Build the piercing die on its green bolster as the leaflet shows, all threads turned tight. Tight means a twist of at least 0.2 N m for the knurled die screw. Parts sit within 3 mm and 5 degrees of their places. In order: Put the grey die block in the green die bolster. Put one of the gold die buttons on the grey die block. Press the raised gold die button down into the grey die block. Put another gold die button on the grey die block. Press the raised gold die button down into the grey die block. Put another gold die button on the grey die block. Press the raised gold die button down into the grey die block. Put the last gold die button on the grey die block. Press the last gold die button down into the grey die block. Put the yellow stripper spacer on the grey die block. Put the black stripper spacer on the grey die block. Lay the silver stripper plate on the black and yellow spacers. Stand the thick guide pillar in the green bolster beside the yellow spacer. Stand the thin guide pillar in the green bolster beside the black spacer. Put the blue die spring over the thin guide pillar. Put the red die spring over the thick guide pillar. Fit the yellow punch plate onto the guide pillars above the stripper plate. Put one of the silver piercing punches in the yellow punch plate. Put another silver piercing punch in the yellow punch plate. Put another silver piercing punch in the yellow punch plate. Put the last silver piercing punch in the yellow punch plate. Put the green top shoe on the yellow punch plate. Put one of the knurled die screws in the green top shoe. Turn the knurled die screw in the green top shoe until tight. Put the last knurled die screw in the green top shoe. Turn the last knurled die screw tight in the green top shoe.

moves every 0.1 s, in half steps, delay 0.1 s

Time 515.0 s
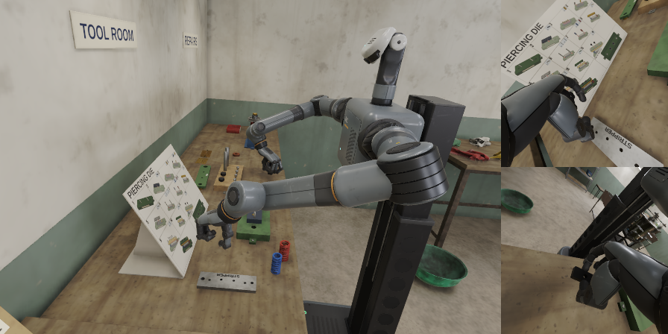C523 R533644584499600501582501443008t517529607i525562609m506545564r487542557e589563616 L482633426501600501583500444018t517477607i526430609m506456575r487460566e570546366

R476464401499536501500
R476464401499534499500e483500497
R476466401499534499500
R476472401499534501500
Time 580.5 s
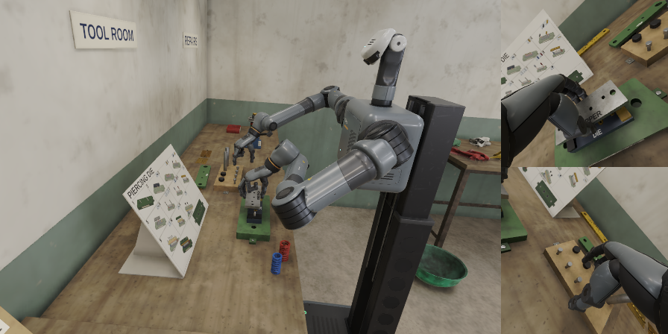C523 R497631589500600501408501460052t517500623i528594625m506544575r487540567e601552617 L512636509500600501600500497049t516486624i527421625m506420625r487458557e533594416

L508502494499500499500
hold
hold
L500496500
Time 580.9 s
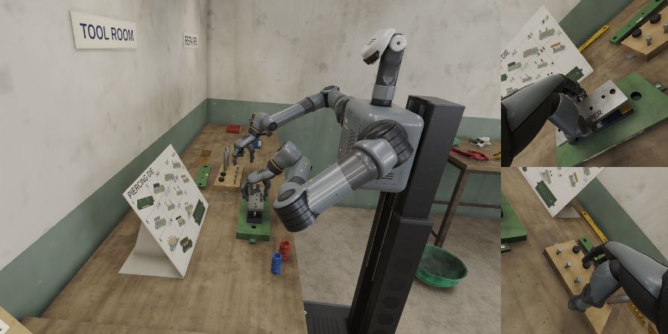C523 R497631589500600501408501460052t517500623i528594625m506544575r487540567e601552617 L514637507501600501600499497049t518486624i527421625m506421625r486457556e534595414

L500496500499500501500
L500500500496502501500
L500504500494504500500
L501508499494504500500
L501508499
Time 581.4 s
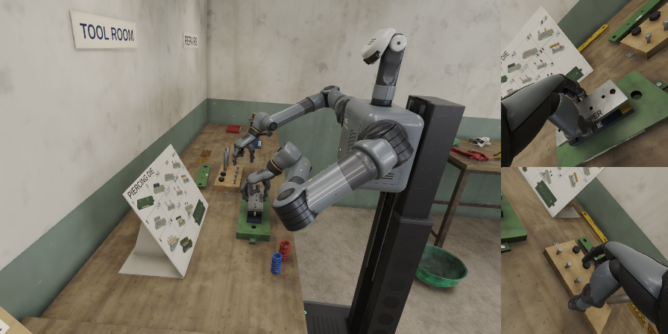C523 R497631589500600501408501460052t517500623i528594625m506544575r487540567e601552617 L514637507500600499600500496049t518486624i527421625m506421625r486457556e534595415

L501506499
L500504500
L501504501
L501506501
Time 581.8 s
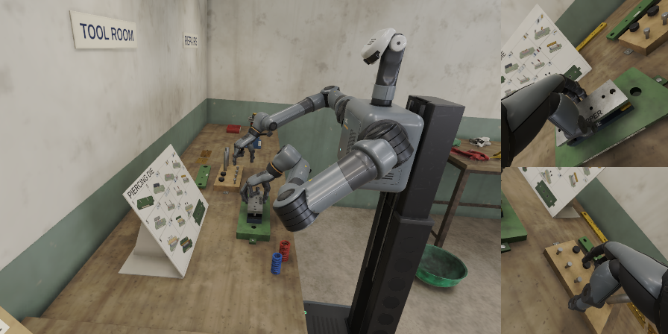C523 R497631589500600501408501460052t517500623i528594625m506544575r487540567e601552617 L513640507500600497600500494049t518486624i527421625m506421625r486457556e534595415

L501506499
L501506499
L500506500t504455484
L500506500
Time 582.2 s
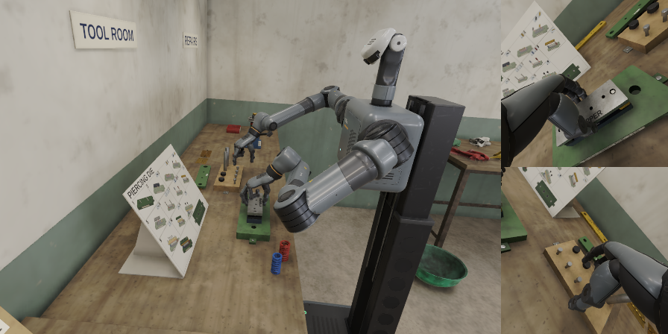C523 R497631589500600501408501460052t517500623i528594625m506544575r487540567e601552617 L514642507500600497600499494049t518486624i527421625m506421625r486457556e534596415

L500508500
L501508499
L501508499
L500496500500500500500
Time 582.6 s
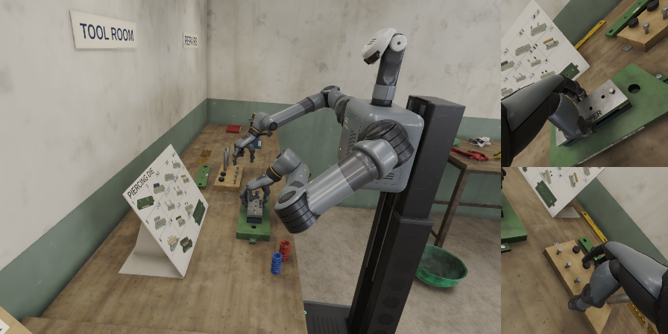C523 R497631589500600501408501460052t517500623i528594625m506544575r487540567e601552617 L514644507500600497600500494049t517487624i526421625m506421625r486457556e535597415

hold
hold
hold
hold
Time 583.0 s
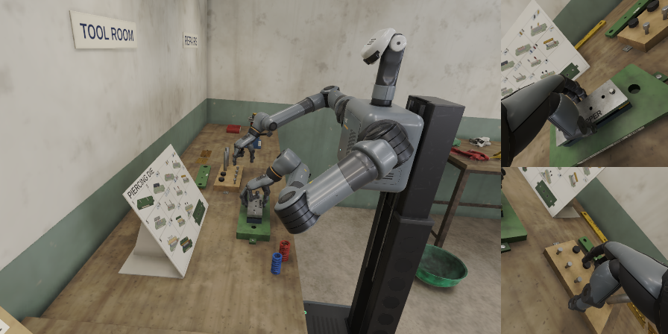C523 R497631589500600501408501460052t517500623i528594625m506544575r487540567e601552617 L514644507500600497600500494049t517486623i526421625m506421625r486457556e535597415

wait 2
Rt500499500i500501500m500500501
Rt500496500i500504500m500502515
Rt500492499i501506500m500515535
Rt500491499i501511499m500546546
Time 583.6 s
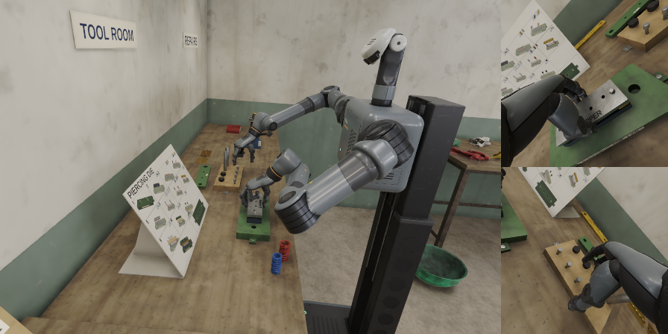C523 R497631589500600501408501460056t517497623i528596625m506544584r487540567e601552617 L514644507500600497600500494049t517486623i526421625m506421625r486457556e535597415

Rt500492499m500559534
Rt500494499m500549514
Rm500522502
Rm500509499
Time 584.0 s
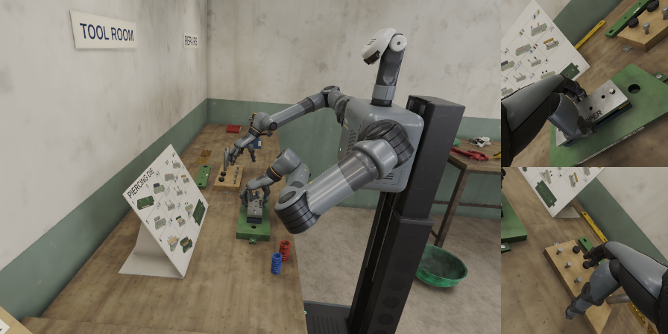C523 R497631589500600501408501460096t517487622i529606623m506602625r487540567e601552617 L514644507500600497600500494049t517486623i526421625m506421625r486457556e535597415

Rt500501500i500497501m500500499 L500500500t503459488i498522495m500522493
R497490503t500506502i499489501m500493499 Lt501480497i499510499m500510498
R494476509500502500500t500511502i499485501m500488500 L501502499t501500500i500499500m500500501
R488450519499506501500t500515501i499487500m500487500 Lt500501500i500499500m500499500
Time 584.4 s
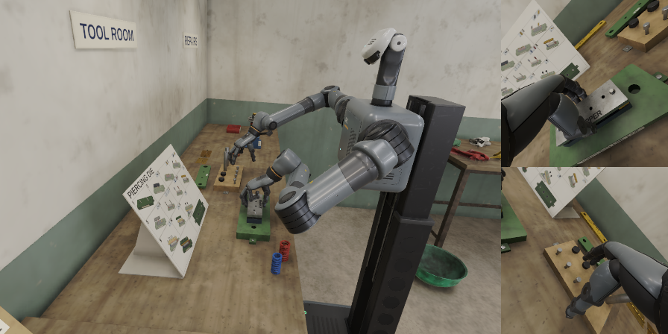C523 R497630589500600500408501460093t517490623i528598625m506601624r487540567e601552617 L513644507500600497600500495050t517487624i527421625m506420625r486457556e535597415

R482426527499510501500t500513500i499489500m500487500 Lt500501500i500498500m500498500
R472418540500510503500t500510500i499488500m500488500 L501490499t500501499i500498500m500498499
R465428550500510503500t500510500i499488500m500488500 L501474499t500503500i500497500m500497500
R454454564499512501500t500513500i499495500m500489500 L491460489t500508500i501491500m500491500r500502504
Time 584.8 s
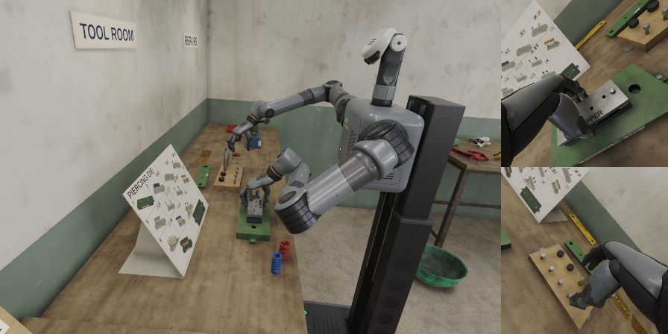C523 R492615596499600500406499467062t517506624i527582625m506585624r487540567e601546617 L514642507500600497600500494056t517490623i527418625m506418625r486457556e535597415

R445482577499512501500t500511500i500495500m500495500 L481454473t500506500i501492500m500493500r500501505
R443510579500512500500t500503500m500496500 L462464450t500503500i500496500m500497499r500501505
R447530574501510501500t500503500 L446480429t500499500i500502500r500501506e510462426
R461536554501508501500t500501500m500498500 L438492415m500502500
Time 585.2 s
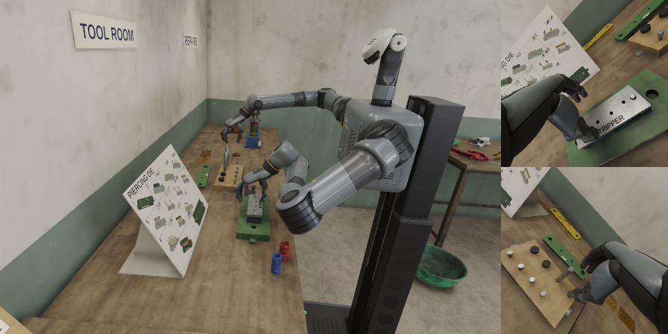C523 R481613612498600499403498475044t517516624i526576625m506577624r487540567e595554617 L508635499500600497600500494068t517496623i527410625m506411625r487458562e535593409

R475534534501506501500t500499500 L438494409501500499500r500501504
R489522517t500501500 L439496410
R497508506 L438496412e533456432
L441496409e534452436
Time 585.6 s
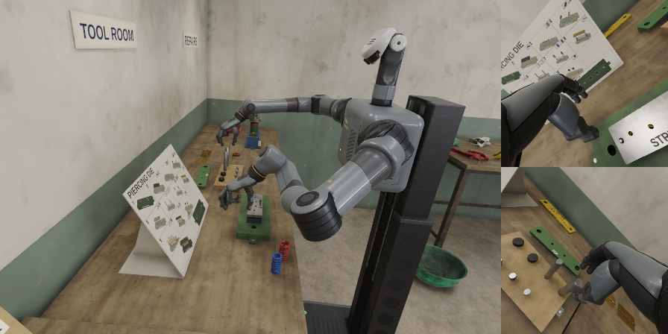C523 R476618619498600499402498478043t517516624i526576625m506576624r487540567e588562616 L495634480501600498600499494065t517494623i527413625m506413625r487460566e541585392

L443496406
R500500500 L455498403
L469498397500500500500
L486498394
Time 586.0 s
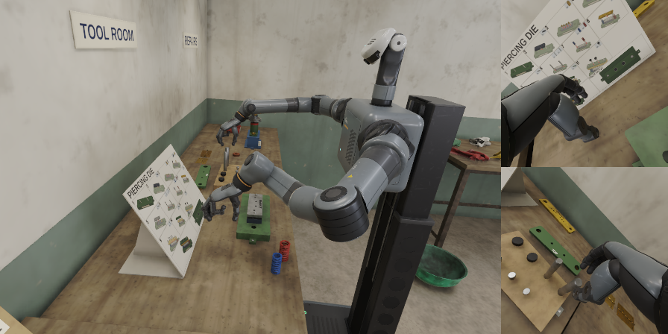C523 R476619619498600499402498478042t517517624i526576625m506576624r487540567e589562616 L484633460501600498600499494065t517494623i527413625m506413625r487460566e549575379

L494500391503500500500e563434449
L494500391
L494500388
L494500391
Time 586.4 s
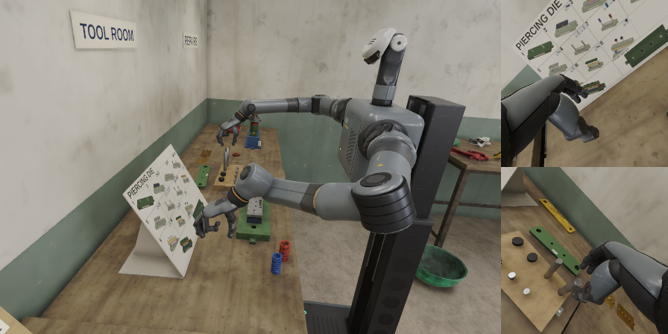C523 R476619619497600499402497478042t517517624i526576625m506576624r487540567e588562616 L482633436501600500600499494065t517494623i527413625m506413625r487460566e562562369

L494500391
L496498407
L497500425
L499500455
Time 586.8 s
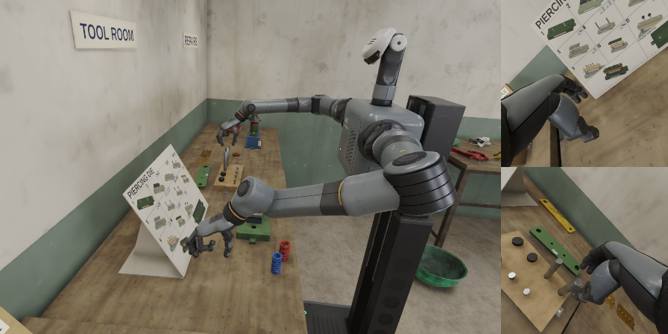C523 R476619619497600499402497478042t517517624i526576625m506576624r487540567e588562616 L481633415501600500600499495065t517494623i527413625m506413625r487460566e573550365

L500500483
L500500497
hold
hold
R500502500
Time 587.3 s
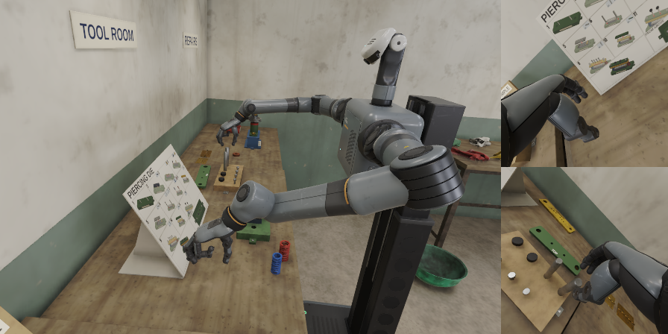C523 R476619619498600500402497478042t517517624i526576625m506576624r487540567e588562616 L481633411501600500600499495065t517494623i527413625m506413625r487460566e575547365

R500506500
R499518501
R499530501
R500538500
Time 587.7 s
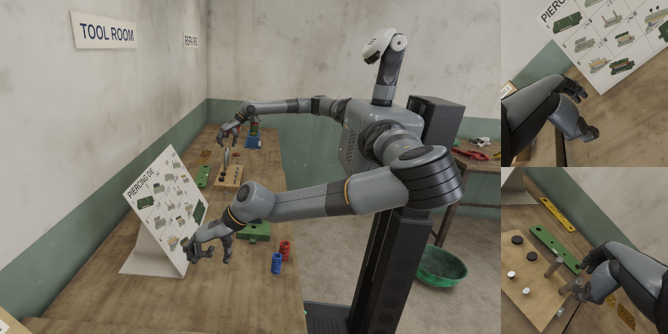C523 R476621619497600499402497478042t517517624i526576625m506576624r487540567e588563616 L481633411501600500600499495065t517494623i527413625m506413625r487460566e575547365

R500540500501500501500
R500532500
R501524499
R500512500
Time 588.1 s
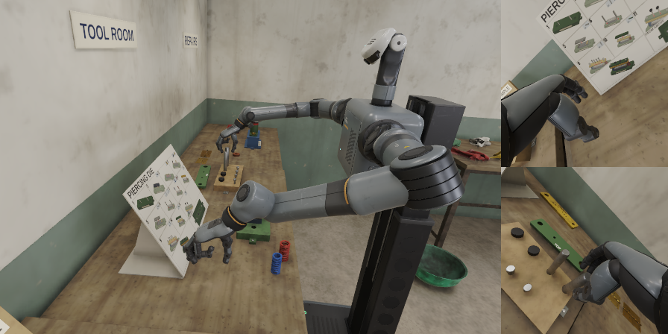C523 R476629619497600500402497478042t517518624i526576625m506576624r487540567e588567615 L481633411501600500600499495065t517494623i527413625m506413625r487460566e575547365

R500504500
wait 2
Rt500501500i500499500m500499500
Rt500505500i500495500m500495500
hold
Rt500505500i499495500m500495500
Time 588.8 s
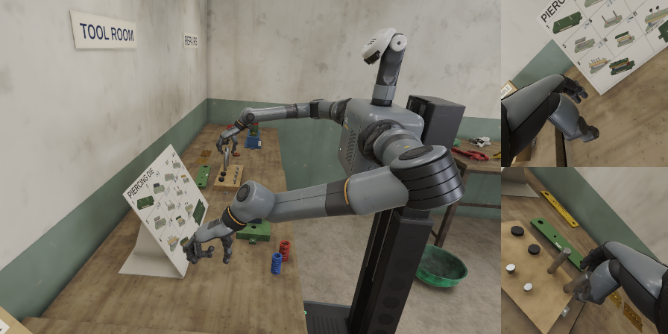C523 R476630619497600500402497478041t517518624i526575625m506575624r487540567e588568615 L481633411501600500600499495065t517494623i527413625m506413625r487460566e575547365

Rt500505500i499495500m500495500
Rt500505500i499495500m500495500
Rt500505500i499494500m500495500
Rt500505500i499494500m500495500
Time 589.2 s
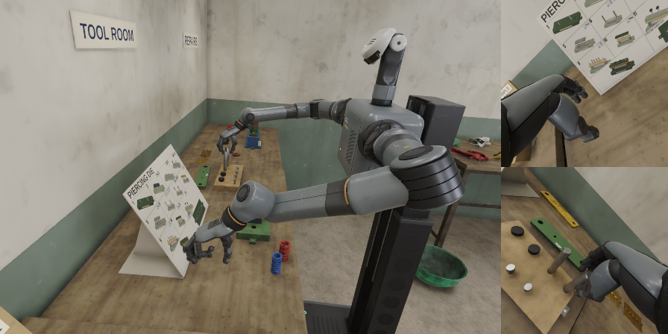C523 R476630619497600500402497478028t517524624i525569625m506568624r487540567e588567615 L481633411501600500600499495065t517494623i527413625m506413625r487460566e575547365

Rt500505500i499494500m500495500
Rt500505500i499494500m500495500
Rt500501500i499494500m500495500
Rt500503499i500498499m500499499
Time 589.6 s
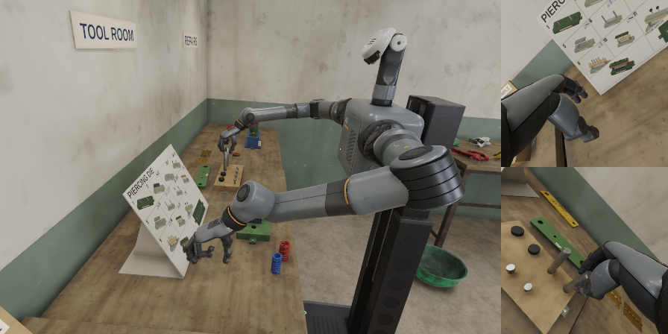C523 R476630619497600500402497478016t517529624i525561625m506562625r487540567e588567615 L481633411501600500600499495065t517494623i527413625m506413625r487460566e575547365

Rt501516495i499493497m500494497r500500498
Rt503529489i499489495m500489494r500500497
Rt504534486i499484494m500485493
R500492500r500500497
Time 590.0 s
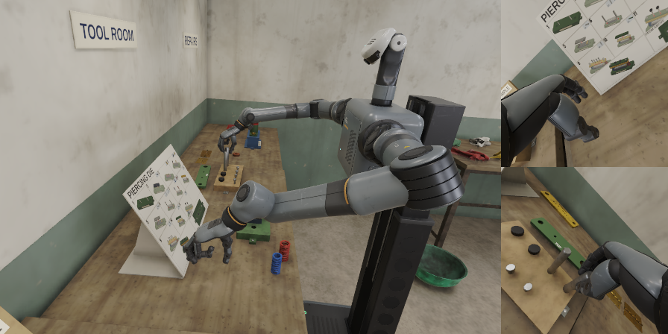C523 R476630619497600500402497478013t517531623i525559624m506561624r487540565e588568615 L481633411501600500600499495065t517494623i527413625m506413625r487460566e575547365

R500482500t504531487r500500497
R500464500
R503446497r500500497
R514440483500492500500
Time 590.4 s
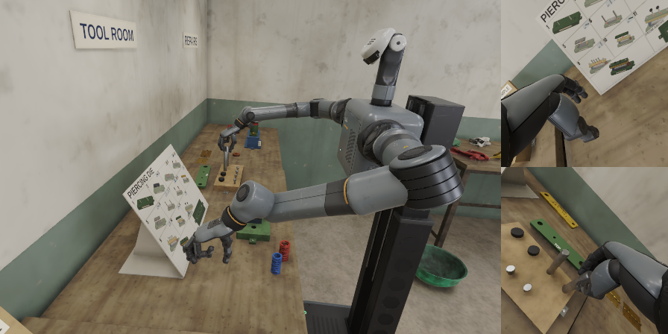C523 R476627619497600500402497478012t517532623i525559625m506562625r487540562e588566615 L481633411501600500600499495065t517494623i527413625m506413625r487460566e575547365

R528446468500484500500e527458507
R543456453500476500500i499484493m500484492r500501497e536450509
R554464438499470501500e543444505
R562468427497464500500
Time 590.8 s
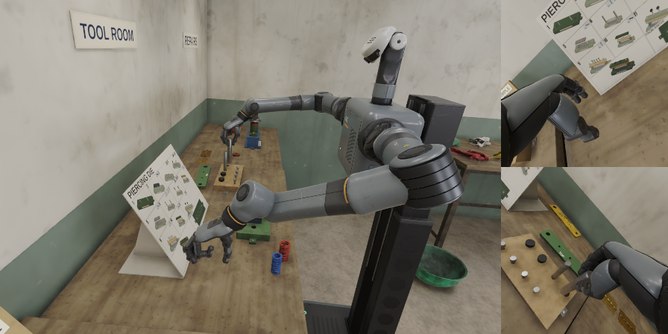C523 R481616613497600500405497468012t516532623i525559625m506562625r487541559e593558617 L481633411501600500600499495065t517494623i527413625m506413625r487460566e575547365

R565468427499462499500
R565470427500462500500r500501499
R564470425500464500500
R562472424499464499500
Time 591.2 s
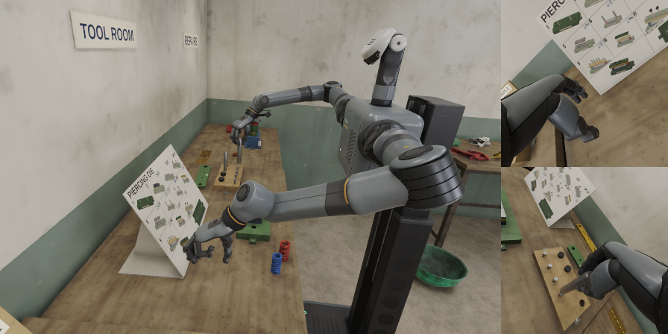C523 R495610598496600499417497444012t516532623i525559624m506562624r487542557e602545616 L481633411501600500600499495065t517494623i527413625m506413625r487460566e575547365

R561474425499462499500
R551484421499462499500
R537496416499464499500
R524508409497464500500
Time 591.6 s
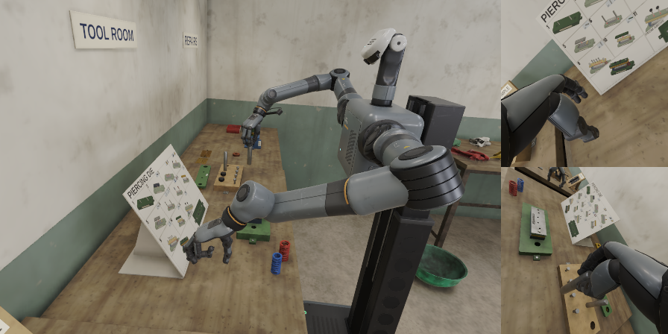C523 R507606582497600499435497424012t516532623i525559624m506562624r486542556e606531613 L481633411501600500600499495065t517494623i527413625m506413625r487460566e575547365

R514516408497464500500
R511520405499464499500
R510522404500464500500
R510522404499464501500e452586506
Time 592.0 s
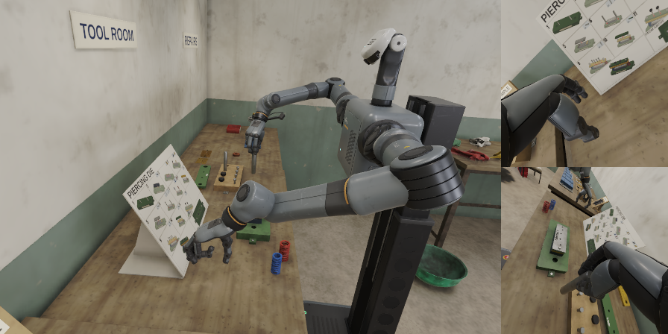C523 R512609562498600497457497410012t516532623i525559624m506562624r486542556e602545616 L481633411501600500600499495065t517494623i527413625m506413625r487460566e575547365

R510522404499464501500t506531487e446576498
R510522409499464501500e442568491
R510524415499468501500
R507522438500478500500
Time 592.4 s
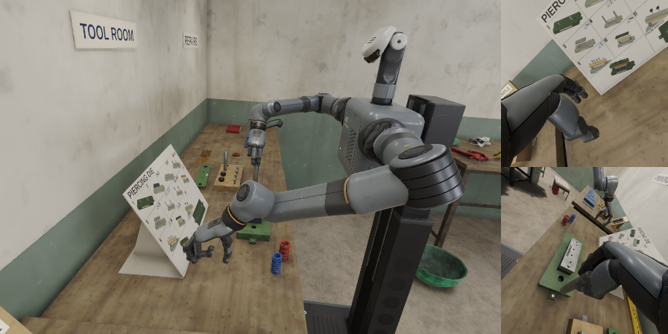C523 R514615542498600496483496402012t517532623i525559624m506561624r486542556e590562616 L481633411501600500600499495065t517494623i527413625m506413625r487460566e575547365

R505518463500486500500
R504512484
hold
hold
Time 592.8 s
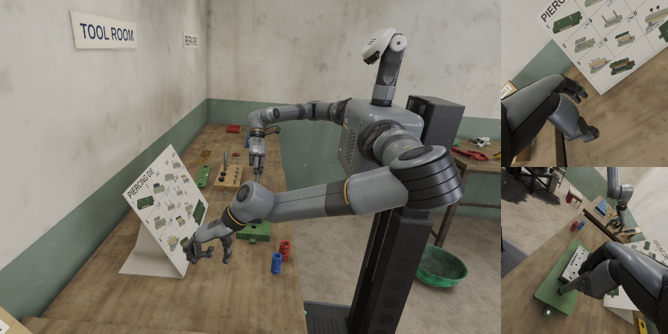C523 R515619533499600496495496400012t517532623i525559624m506561624r486542556e583570614 L481633411501600500600499495065t517494623i527413625m506413625r487460566e575547365

hold
hold
R500500500
R501506499501498501500
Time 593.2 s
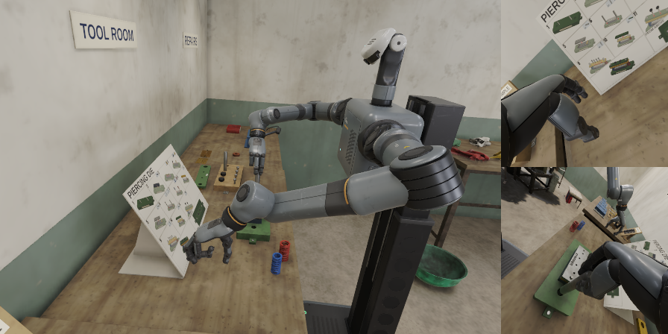C523 R515619533499600496495496400012t517532623i525559624m506561624r486542556e583570614 L481633411501600500600499495065t517494623i527413625m506413625r487460566e575547365

R501510499503498503500
R503510497503500503500
R503508497
R501508499
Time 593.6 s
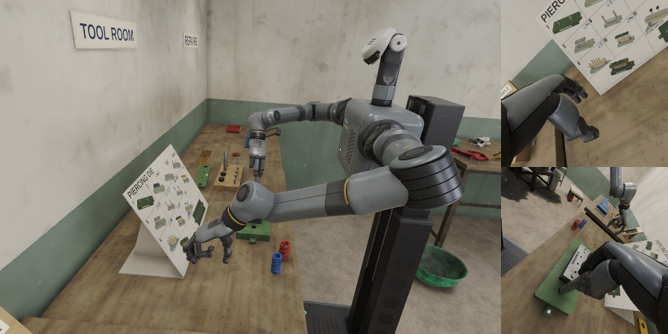C523 R515622533497600498495498400012t517532623i525559624m506561624r486542556e583570614 L481633411501600500600499495065t517494623i527413625m506413625r487460566e575547365

R500508500
R500508500
R500506500
R500506500
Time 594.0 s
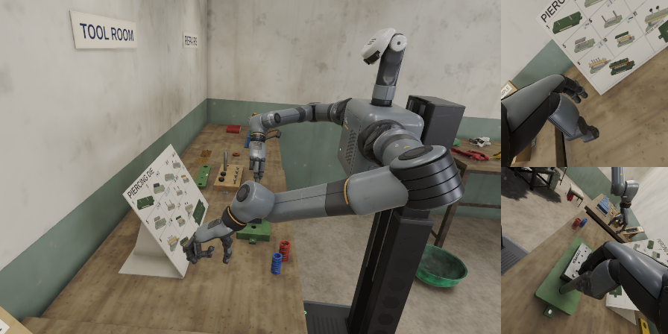C523 R515623533497600498495498400012t517532623i525559624m506561624r486542556e583571613 L481633411501600500600499495065t517494623i527413625m506413625r487460566e575547365

R501506499501500501500
R501508499
R503508500
R501510501
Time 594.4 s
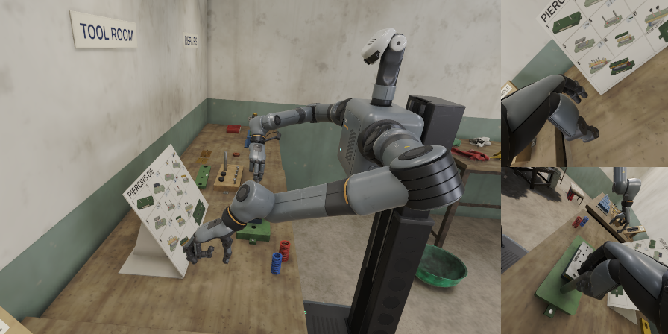C523 R515625532497600498495498400012t517532623i525559624m506561624r486542556e583572613 L481633411501600500600499495065t517494623i527413625m506413625r487460566e575547365

R500510500
R500508500
R500508500
R500508500
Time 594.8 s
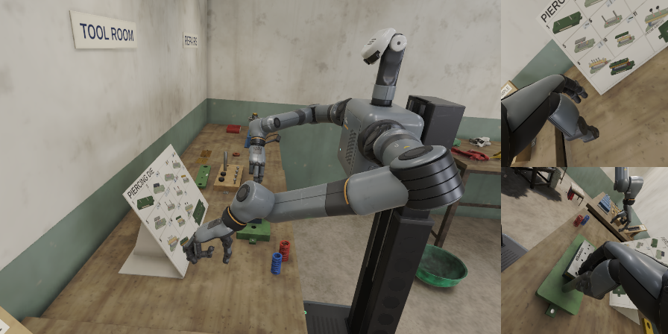C523 R515628532497600498495498400012t517532623i525559624m506561624r486542556e583573613 L481633411501600500600499495065t517494623i527413625m506413625r487460566e575547365

R500508500
R500508500
R500508500
R500498500
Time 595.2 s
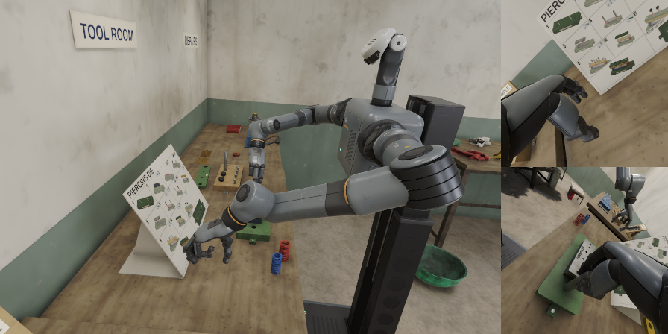C523 R515630532496600498495498400012t517532623i525559624m506561624r486542556e583574613 L481633411501600500600499495065t517494623i527413625m506413625r487460566e575547365

hold
R500498500
hold
hold
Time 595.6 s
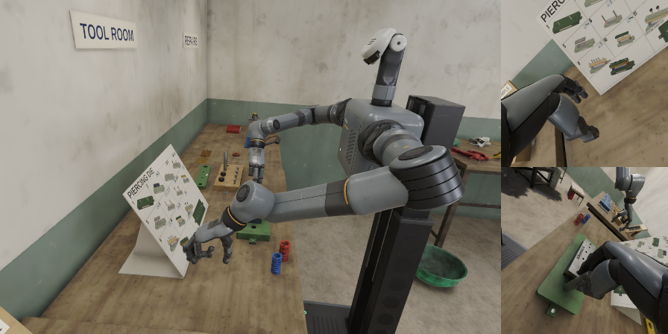C523 R515630532497600498495498400012t517532624i525559624m506561624r486542556e583574613 L481633411501600500600499495065t517494623i527413625m506413625r487460566e575547365

hold
Rt505529487i499485494m500485493
R500500500t502515496i499493498m500493497
Rt500499500i500501500m500500501
Rm500501500
R503502500t500499500i500502500m500502500
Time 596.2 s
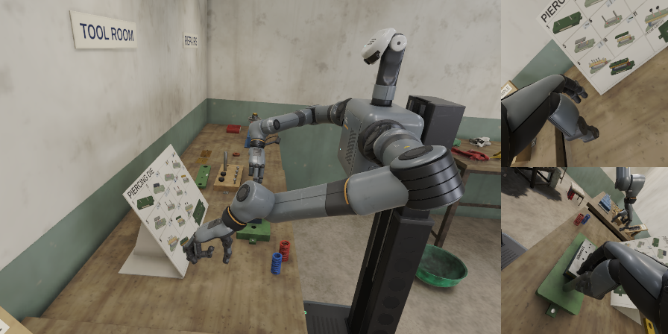C523 R515630532497600498495498400015t517530624i525560625m506562625r486542556e583574613 L481633411501600500600499495065t517494623i527413625m506413625r487460566e575547365

Rt500499500i500502500m500502499
Rt500497500i500503500m500503500
Rt500491500i501509500m500509500r500499504
R500500500t500489500i501512500m500512500r500499505
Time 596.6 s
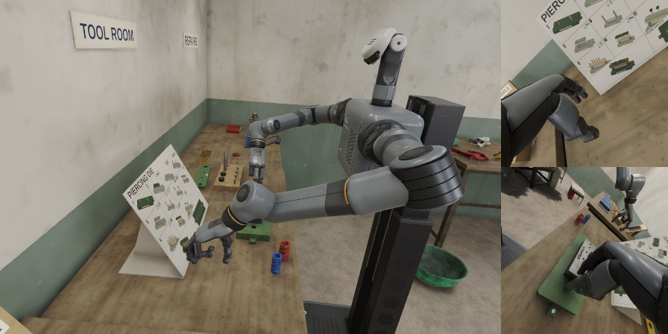C523 R515630532497600498495498400019t517528624i525562625m506565624r486542556e584574613 L481633411501600500600499495065t517494623i527413625m506413625r487460566e575547365

Rt500492500m500508500r500500506
Rr500499506
Rt500499500i500502500r500499505
hold
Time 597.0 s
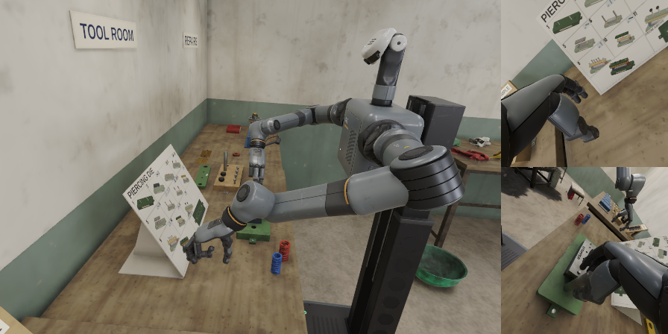C523 R515630532497600498495498400039t517519624i526574625m506575625r487541564e584574613 L481633411501600500600499495065t517494623i527413625m506413625r487460566e575547365

hold
Rr500500501
R500490500t500501500
R500476500
R499456504
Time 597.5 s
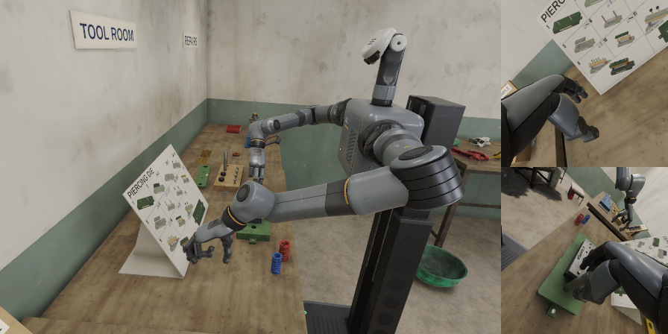C523 R515630532497600498495498400040t517518624i526574625m506575625r487540567e584574613 L481633411501600500600499495065t517494623i527413625m506413625r487460566e575547365

R497440509500502500500
R486442526499508499500
R474460547499516499500
R462480571501522499500
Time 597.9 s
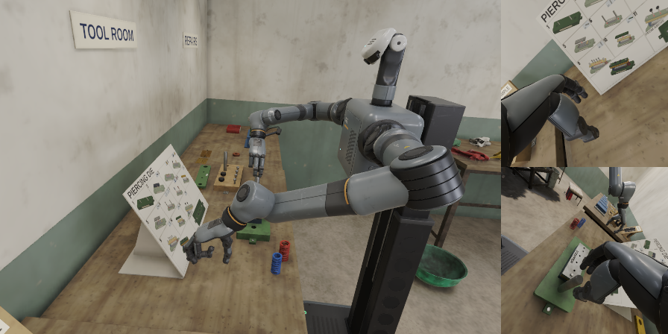C523 R514619535497600498493498400039t517519624i526574625m506575625r487541567e584569614 L481633411501600500600499495065t517494623i527413625m506413625r487460566e575547365

R455494587501528499500
R449500593499530499500
R446502596499530499500
R449502596500530500500
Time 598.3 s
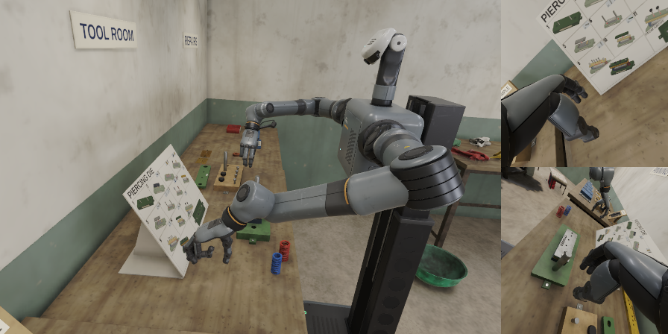C523 R504616552497600498474498404039t517519624i526574625m506575625r487541567e588565616 L481633411501600500600499495065t517494623i527413625m506413625r487460566e575547365

R449502596501530501500e501488501
R449502596500530500500
R449500593500530500500
R449502593500530500500
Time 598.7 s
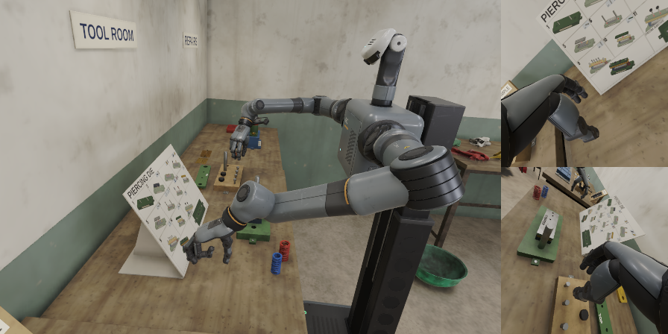C523 R493617572497600498453497412039t517519624i526574625m506575625r487541567e589563616 L481633411501600500600499495065t517494623i527413625m506413625r487460566e575548365

R449502596501530499500
R451504591501528499500
R453506586500528500500
R463508567500522500500
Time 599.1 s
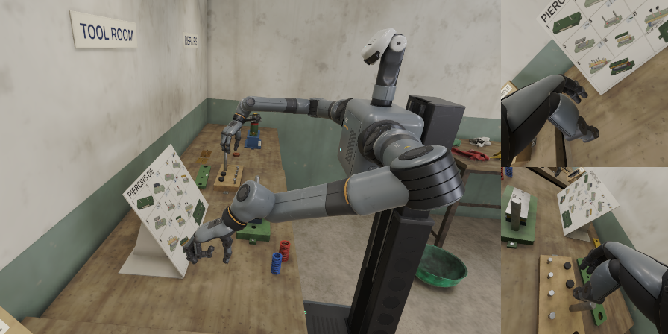C523 R482617593498600498435497424039t517519624i526574625m506575625r487541567e584566615 L481633411501600500600499495065t517494623i527413625m506413625r487460566e575547365

R477510544501514501500
R488510521501508501500
R496504507
hold
